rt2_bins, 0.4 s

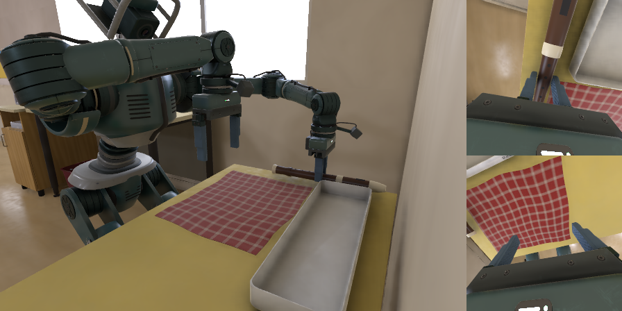R 406 -82 171, 0 0 -100, -5 -100 0, 106. L 555 214 34, 1 1 -100, 1 -100 -1, 30. Base. Camera 755 -567 340, -52 80 -30, 84 54 -2

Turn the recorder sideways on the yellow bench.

0 116 111 119 128 128 82 40 120 120 169 128 128 114 223 128 128 128
